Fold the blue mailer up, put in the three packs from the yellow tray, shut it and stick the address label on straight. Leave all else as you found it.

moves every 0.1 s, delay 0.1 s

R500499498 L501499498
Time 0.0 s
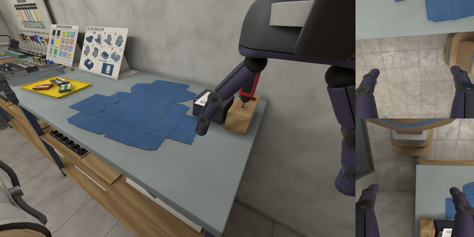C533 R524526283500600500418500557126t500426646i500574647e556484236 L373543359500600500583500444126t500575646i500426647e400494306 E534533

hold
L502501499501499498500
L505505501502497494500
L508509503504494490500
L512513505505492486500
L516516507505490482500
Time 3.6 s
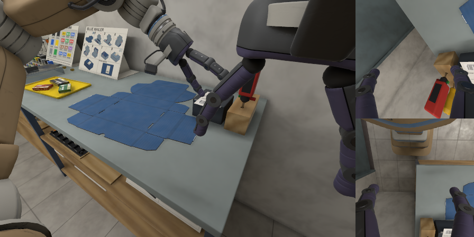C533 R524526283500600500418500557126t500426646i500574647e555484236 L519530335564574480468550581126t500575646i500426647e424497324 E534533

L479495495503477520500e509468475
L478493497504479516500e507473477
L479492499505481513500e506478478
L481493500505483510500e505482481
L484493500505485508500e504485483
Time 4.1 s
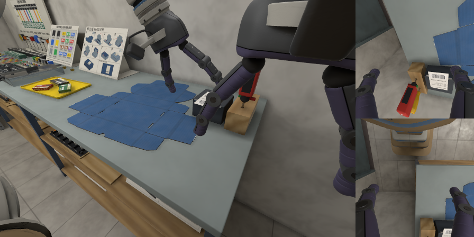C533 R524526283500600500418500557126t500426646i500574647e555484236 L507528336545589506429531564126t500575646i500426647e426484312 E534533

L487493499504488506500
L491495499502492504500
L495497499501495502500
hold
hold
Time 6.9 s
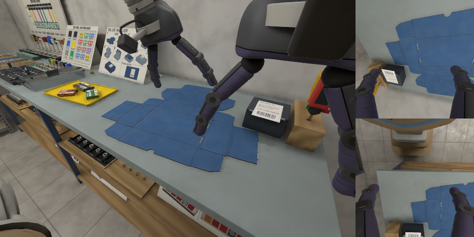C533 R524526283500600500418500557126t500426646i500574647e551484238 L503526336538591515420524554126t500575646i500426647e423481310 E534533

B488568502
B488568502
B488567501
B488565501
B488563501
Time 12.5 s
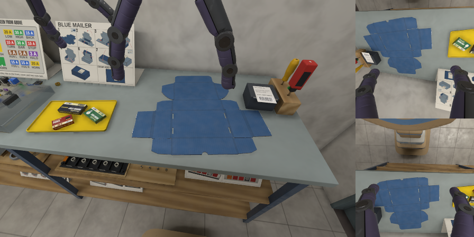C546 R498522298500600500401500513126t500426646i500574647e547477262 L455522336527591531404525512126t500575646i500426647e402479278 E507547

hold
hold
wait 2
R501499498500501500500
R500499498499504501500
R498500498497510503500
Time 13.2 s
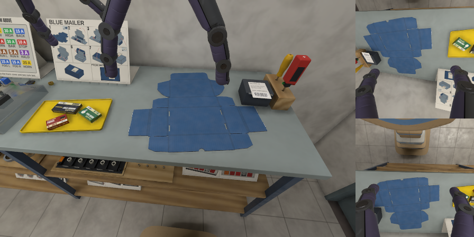C546 R496522298500600499401500514126t500426646i500574647e546477263 L454522335527591531404525510126t500575646i500426647e401479277 E506547

R495502499495516505500
R493503500493522507500
R491503501491528508500
R490503502489535508500
R488504504486541509500
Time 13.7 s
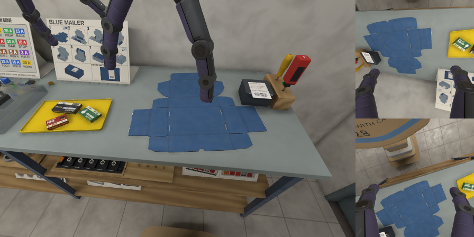C546 R492524299488599490412494548126t500426646i500574647e549477265 L454522335527591531404525510126t500575646i500426647e401479277 E506547

R487504508483546509500
R487504513481550508500
R488505517478554507500
R489506521475559506500
R493507525472561505500
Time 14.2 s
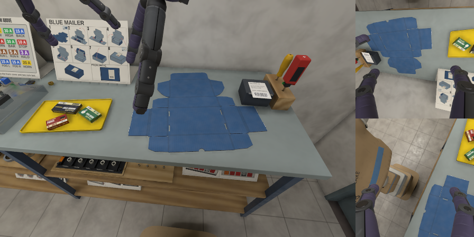C546 R484527306458588480492518598126t500426646i500574647e558480272 L453522335527591531404525510126t500575646i500426647e401479277 E506547

R496509529469562505500
R500511534466565504500e521511515
R506514536464565503500e520511513
R511517537461566503500
R517520536461565503500
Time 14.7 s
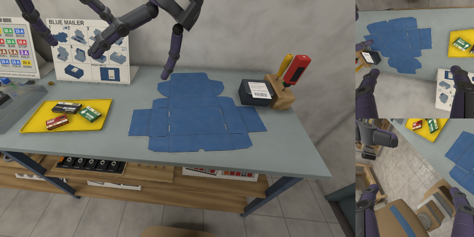C546 R484534324435576492572565525126t500426646i500574647e569485279 L453522335527591531404525510126t500575646i500426647e401479277 E506547

R523522534461563503500
R529525533460564504500
R533528531461563504500
R537530527462561504500e523513507
R539530522465557504500
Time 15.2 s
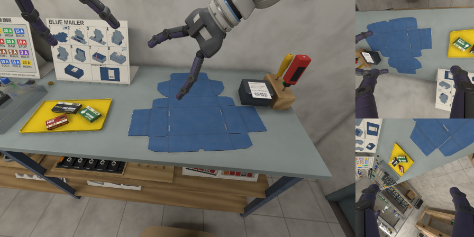C546 R498548342434573515530545416126t500426646i500574647e582492284 L453522335527591531404525510126t500575646i500426647e400479276 E506547

R542531518467557505500
R544532514470554505500
R545531510474551504500
R545529507476548504500
R542526504480544503500
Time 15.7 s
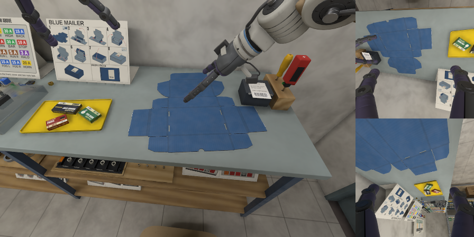C546 R520564349450580532442496418126t500426646i500574647e594499285 L453522335527591531404525510126t500575646i500426647e400479277 E506547

R542525501483542503500
R538521499486537502500e512513501
R535518498489533502500e511513501
R531515497491528502500e509511501
R526512496493524501500e507508501
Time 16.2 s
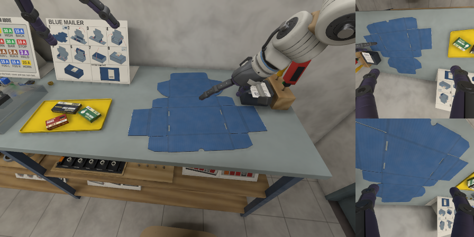C546 R540575350468587539406478473126t500426646i500574647e601505285 L453522335527591531404525510126t500575646i500426647e400479276 E506547

R521509496495519501500
R516506497496515500500
R511503498498509500500
R505501498499504500500
hold
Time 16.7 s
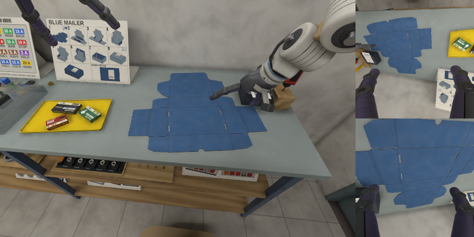C546 R547579349476589540403476495126t500426646i500574647e603507285 L453522335527591531404525510126t500575646i500426647e400479277 E506547

hold
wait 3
R500497498
hold
hold
hold
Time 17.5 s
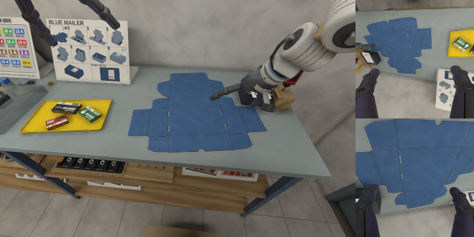C546 R547579349476589539403476496126t500426646i500574647e604507284 L453522335527591531404525510126t500575646i500426647e400479277 E506547

R503504504t500511500i500490500 L508517506501499500500e500505507
R506510510500501500500t500512500i500488500 L516535512501498500500e499513518
R508514514t500511500i500489500 L520546516501497500500e501518525
R508514515t500507499i500490499 L520545517502497500500
R508513514501500500500t500506500i500489500 L520545516502497500500
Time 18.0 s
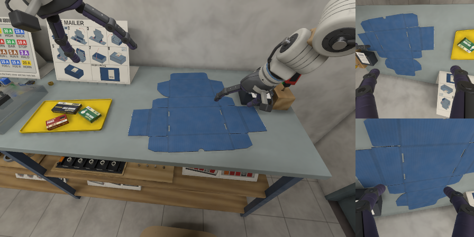C546 R550583353476589539403476497106t500438646i500561647e603509286 L459536340525591533403524507126t500575646i500426647e400483282 E506547

R507512513t500505500i500489500 L520545514502497499500
R507512513t500506500i500488500 L520546515502497499500
R507513512t500507500i500489500 L520545515502497499500
R506513511t500508500i500496500 L520545516502497500500e519519524
R506513511t500508500i500495500 L520545516502497500500e521520523
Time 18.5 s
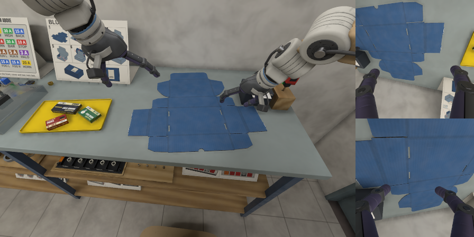C546 R553591361476589540403476496079t500448646i500544647e601514289 L469560349523590536403524503126t500575646i500426647e405492294 E506547

R504513509t500508500 L520545516502497500500e522523523
R503513507t500497500i500498500 L519546515502496499500e523525522
R501513505t500503500i500489499 L519545515502496499500
R500513504t500502500i500499500 L518545515502497500500
R500514503 L515544515502498500500
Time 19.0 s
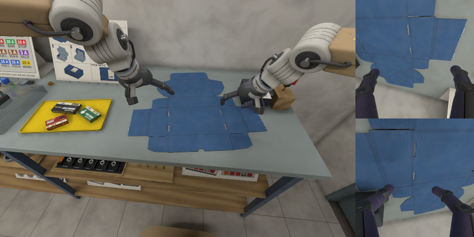C546 R555598365476589540403476496066t500454646i500537646e599519291 L479583357521589539403524498126t500575646i500426647e416503305 E506547

R500514503t500503500 L509541513
R500514503 L504538511
R499512502 L501533509
R500508501 L500522506
L499508502
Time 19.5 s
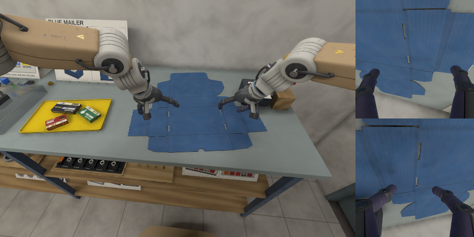C546 R555606367476589540403476496065t500458646i500540647e597525293 L482603364520589541403524497126t500575646i500426647e424518312 E506547

hold
hold
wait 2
L499499499
L498498499
hold
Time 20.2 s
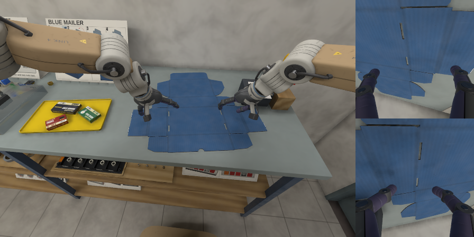C546 R555606367476589540403476496065t500458646i500540647e597525293 L482604364520589541403524497126t500575646i500426647e423518312 E506547

hold
hold
R499507496 L498508495500499500500
R498515493 L498516492e501509502
R498517494 L498517493e502509502
R499512496 L499512496
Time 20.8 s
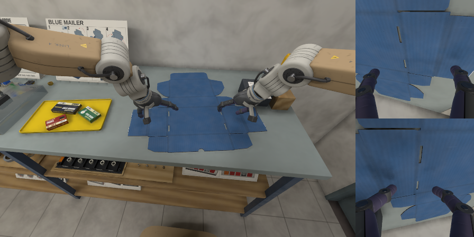C546 R554610366476589540403476496065t500459646i500540647e597528293 L481608363520589541403524496126t500575646i500426647e423521312 E506547

R499506497
R499502497 L499501498
R498502491 L499499494
R497502484499501500500 L497499488500501500500
R495501475499502500500 L496499481500502500500
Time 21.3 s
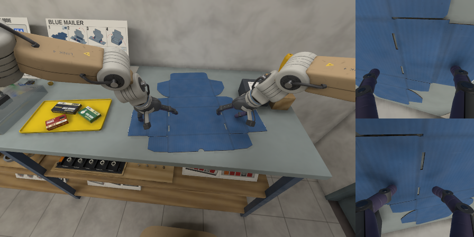C546 R554612364477588541403476496064t500459646i500540647e599529292 L481611361520589541403524496126t500575646i500426647e422521312 E506547

R494501468500503501500e512496494 L494499476500503499500
R493501462500503501500e514496493 L493499472500503500500
R492501459499503501500 L492499470500503500500
R492501458499503501500 L492499469500503500500
R492501458499504501500 L492499468500504500500
